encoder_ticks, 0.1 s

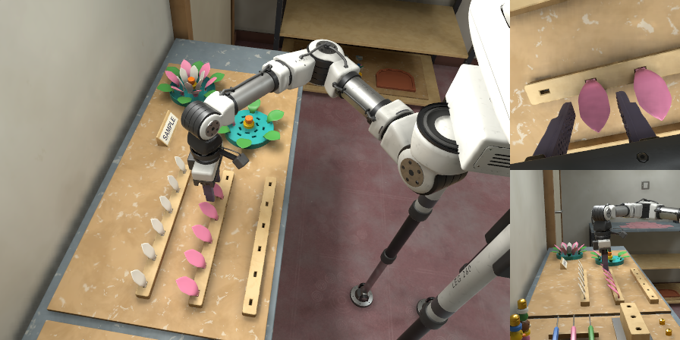R joints 54 93 -87 109 97 -94 55, 701 6 864, -7 0 -100, 0 100 0, 50. Torso joints 572. Base. Camera 534 580 1652, 7 -63 -77, -99 -16 4
2659,3105,1058,3284,3149,978,2675,50,572,0,0,2048

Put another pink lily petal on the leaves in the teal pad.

2660,3107,1051,3285,3148,985,2674,50,572,0,0,2048
